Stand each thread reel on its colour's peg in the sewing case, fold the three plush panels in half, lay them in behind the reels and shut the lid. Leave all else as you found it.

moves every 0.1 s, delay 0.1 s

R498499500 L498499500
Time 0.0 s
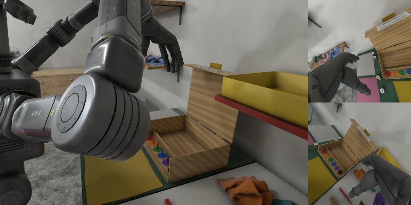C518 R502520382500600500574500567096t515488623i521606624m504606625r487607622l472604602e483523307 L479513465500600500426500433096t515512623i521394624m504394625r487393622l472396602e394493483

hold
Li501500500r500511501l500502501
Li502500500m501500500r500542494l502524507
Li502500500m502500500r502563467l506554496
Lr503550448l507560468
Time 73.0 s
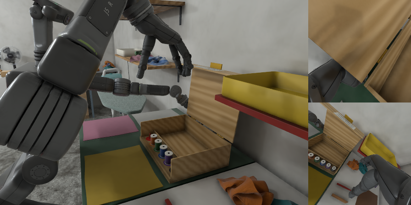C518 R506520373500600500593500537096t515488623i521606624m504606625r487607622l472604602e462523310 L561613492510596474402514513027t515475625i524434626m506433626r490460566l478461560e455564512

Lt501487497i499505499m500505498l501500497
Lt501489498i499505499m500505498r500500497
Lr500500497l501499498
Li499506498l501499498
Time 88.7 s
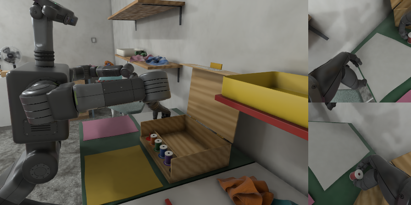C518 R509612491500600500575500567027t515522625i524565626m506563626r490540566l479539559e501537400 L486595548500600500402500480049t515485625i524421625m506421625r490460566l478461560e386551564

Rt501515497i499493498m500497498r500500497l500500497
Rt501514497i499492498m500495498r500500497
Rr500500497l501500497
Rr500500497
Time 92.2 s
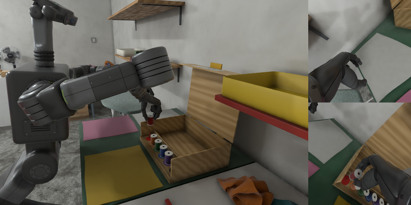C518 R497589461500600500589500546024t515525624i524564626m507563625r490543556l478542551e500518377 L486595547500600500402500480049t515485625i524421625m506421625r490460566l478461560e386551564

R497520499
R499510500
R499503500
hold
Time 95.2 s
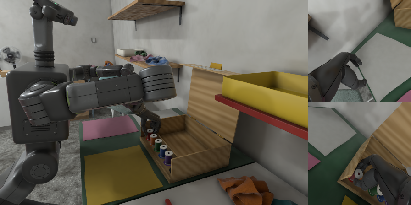C518 R496608460500600500590500544024t515525624i524564626m507563625r490543556l478542551e503530381 L486595548500600500402500480049t515485625i524421625m506421625r490460566l478461560e386551564

Rt500499500i500501500m500501500
Rt500499500
Rt500498500i500501500m500502500
Rt500498500i500502500m500502500
Rt500496500i500504500m500504500
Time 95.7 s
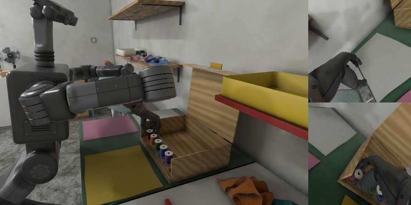C518 R496608460500600500590500544028t515523624i524567626m507565625r490543556l478542551e503529381 L486595547500600500402500480049t515485625i524421625m506421625r490460566l478461560e386551564

Rt500498500
Rt500501500i500504500m500505500r500498503l500498503
Ri499502500r500497504l500499503
Rr500500505l500499503
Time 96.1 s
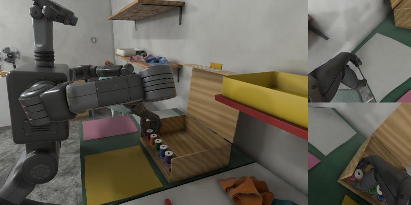C518 R496608460500600500590500544034t515521624i524571626m507569625r490542557l478542551e503529381 L486595548500600500402500480049t515485625i524421625m506421625r490460566l478461560e386551564

R500493498t500496500i500505499m500506500r500499504l501498504 L500499499t500505500i500495500m500495500
R500484498t500490500i500510499m500513500r500500502 L502501500
R500471498t500489500i500511500m500512500r500500502l501499503e496479494 L503502500
R500459497m500507500r500500502 L503502500t500501500
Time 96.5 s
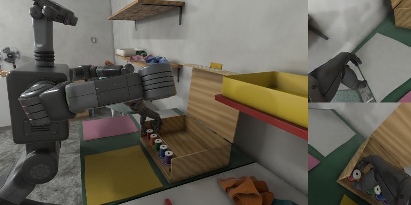C518 R496604459500600500590500544048t515516624i524579625m507580625r490541562l478539557e503528380 L487595548500600500402500480057t515489625i524417626m506417625r490460566l478461560e386551564

R500458498r500499503l500500502 L503501500
R500467499r500500502 L503500500
R501480507500498500500r500500502 L504501501499501499500
R504489519500497500500 L505501502498502499500
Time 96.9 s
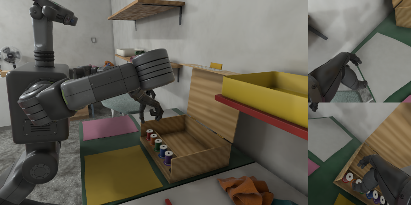C518 R496590459500600500590500545058t515510624i524583626m507584625r490540565l478539559e500519376 L488596548500600500402500480058t515490625i524417625m506416625r490460566l478461560e388552564

R505494533500496500500l501500501e498499527 L506501503498503499500
R507497543500496500500e497501536 L506501502498503499500
R508497548500496500500e495501540 L506502503498502499500
R510497550500497500500 L506502502498502499500
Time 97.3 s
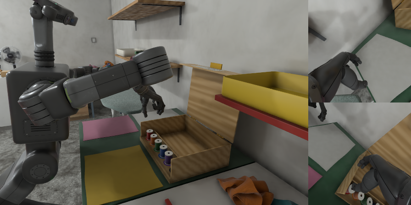C518 R499588473500600500587500549058t515510624i524583626m507584625r490540566l479539560e500518385 L491597549501600496401501484058t515490625i524417625m506416625r490460566l478461560e389553563

R511499547501497500500 L508502502498502499500
R512502542502497500500 L509503502499502499500
R514506538503497500500 L510504503
R516511538504497500500 L511505504
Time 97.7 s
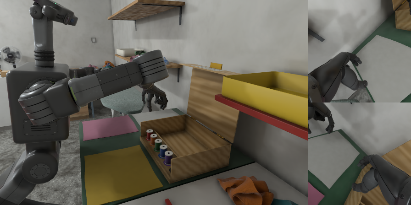C518 R504588490499600500585501553058t515510624i524583626m507584625r490540566l479539560e498521400 L494599551502600494401501486058t515490625i524417625m506416625r490460566l478461560e391554563

R517517537504497501500 L512506503
R517522534504497501500e493523527 L511508503
R515525527503497500500 L508509502
R512527520503498500500e496530516 L505511501
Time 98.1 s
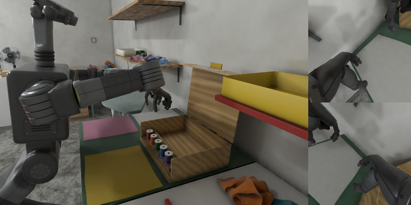C518 R512596507497600504582500557058t515510624i524583626m507584625r490540566l479539560e496529411 L499603552502600494401501486058t515490625i524417625m506416625r490460566l478461560e396555562

R509531512e499541509 L502516500e503503499
R507537507502499500500e499547505 L501524499
R505536504e497544504 L500525499
R502529502e496536503 L499522498
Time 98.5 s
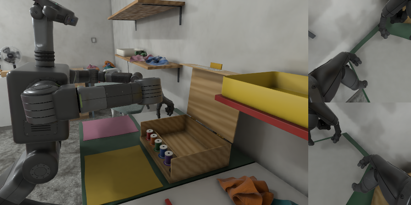C518 R516609512497600506581499558058t515510624i524583626m507584625r490540566l479539560e495544416 L500610553502600494401501486058t515490625i524417625m506416625r490460566l478461560e397557562

R500518500e496524502 L499513499
Re498512501 L499506499
hold
hold
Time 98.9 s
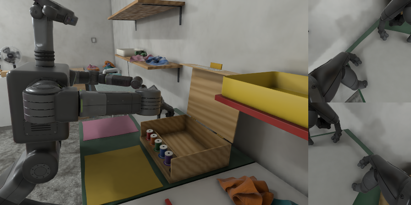C518 R516616513497600506581499559058t515510624i524583626m507584625r490540566l479539560e494554416 L500616553502600494401501486058t515490625i524417625m506416625r490460566l478461560e397559561

R500499499
hold
R499500499 L499499499
R500501499 L499501499
R500502499 L499502499
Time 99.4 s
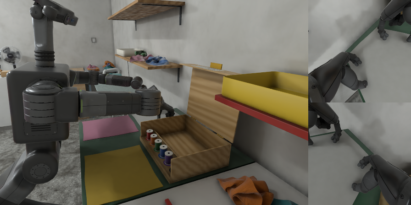C518 R516616513497600507581498558058t515510624i524583626m507584625r490540566l479539560e494554416 L500616553502600494401501486058t515490625i524417625m506416625r490460566l478461560e397559561

R499503499 L500503499
R499502499 L500502498
R499502499 L500502498
R499502499 L500503498
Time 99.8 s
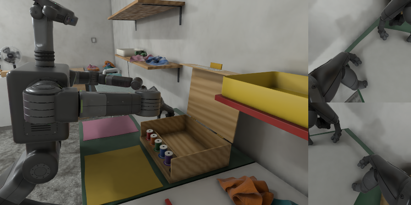C518 R516617513497600506581498558058t515510624i524583626m507584625r490540566l479539560e494555416 L500617553502600494401501486059t515490625i524417625m506417625r490460566l478461560e397560561

R499503499
R499503499
hold
R499503499 L499503498
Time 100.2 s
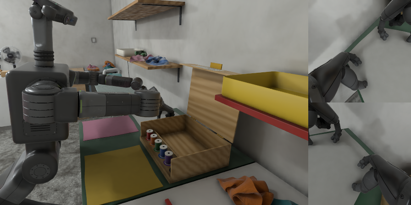C518 R516618513497600507581498558058t515510624i524583626m506584625r490540566l479539560e494555417 L500617553502600494401501486059t515490625i524417625m506417625r490460566l478461560e398560561

Rm500499501
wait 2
Rt501500501 Lm500499501
R499503499499500501500 L500503498499500501500
Lt501499500
R499502499
Rt501500500 L499502498i501500500
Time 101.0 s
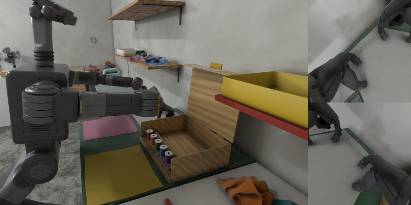C518 R516617513497600506581499558058t515510625i524583626m506583626r490540566l479539560e493555417 L500617553502600494401501486059t514490625i523417625m506417625r490460566l478461560e398560561

Rm499500500
Rt501501500i500499500m500498500 Lt502498499m501499500
R499503498t501506499i500496499m500496499r500500497l500500498
Rt501508499m500495499
Ri500496500r500500497l501500497 Lm500499501
Rt500505500m500495500r500500497l501500497 Lt501498501i499500500
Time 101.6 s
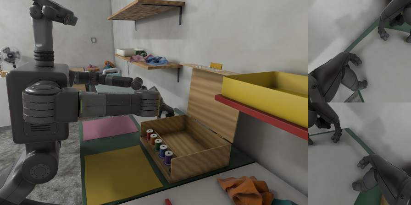C518 R516618513497600506581499559053t515513624i524580625m506581625r490540564l479539558e494555417 L500618553502600494401501486058t516490623i524417625m507417625r490460566l478461560e398560561

Rr500500497
Rt500502500l500501498
Rr499501499 Lt500499500m501498500
Ri500499500r499501501l500501501
Rt500508500i500496500m500495500 L500503498t500495500i500504500m500504500
Rt501522497i499489499m500488498 Li500505500
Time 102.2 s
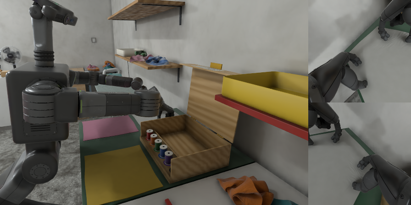C518 R516618513497600506581499559050t515514624i524579625m506579625r490541561l479540555e494555417 L500617553502600494401501486058t515489624i524417625m507416625r490460566l478461560e398560561

Rt503537490i498482496m499481495r500501498l500500499 Lm500505500
Rt504541484i498478494m499478493l500500498 Lt500495500i500505500m500505500
R500502499t503530486i498480494m499482494r500501497 Li500505500m500505500
Rt502519491i499484496m500486496r500501497l500501498 Li500505500m500505500
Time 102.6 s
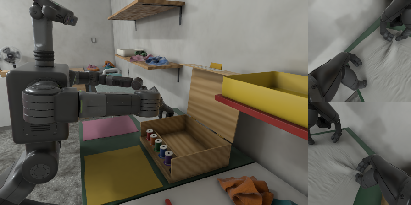C518 R516618513497600506581499558009t517541619i522565623m506564622r490541561l479540555e493556417 L501618553502600494401501486054t515488624i524420626m506419625r490460566l478461560e398560561

R499501499t502520490i499483495m500486496l500501498 Lt501500500i500505500m500505500
R499502498t503523489i498482495m499485495r500501497l500501498 Li500506500m500505500
Rt502525487i498481493m498484493l500501498 Li500506500m500505500
Rt502526486i497480493m499483493 L498503499i500506500m500505500
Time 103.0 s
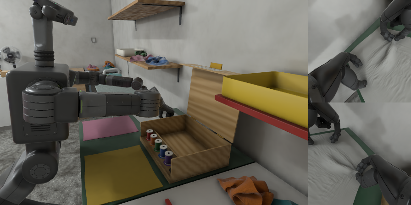C518 R516618513497600506581499558003t518543620i523561624m506559623r490543557l478541552e493556417 L501617553502600494401501486048t515488624i524426626m507423625r490460566l478461560e398560561

Rt503527485i497479492m500482492 Li500507500m500505500
Rt503528485 Li500507499m500505500
Rt503529484i497479491m498482491 Li500508499m499505500
Li499507499m499505500
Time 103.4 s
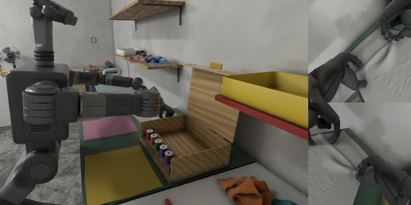C518 R516618513497600507581499558002t517542620i522561625m505557624r490543556l478542551e494556417 L501617553502600493401501486043t515488624i524433626m507427625r490460566l478461560e398560561

Ri499478491 L498504499i499506500m499506500
R500503498 Li500505500
R499503498t503530483 Li500505500m500501500
Ri499478491m496482490 Li500506500
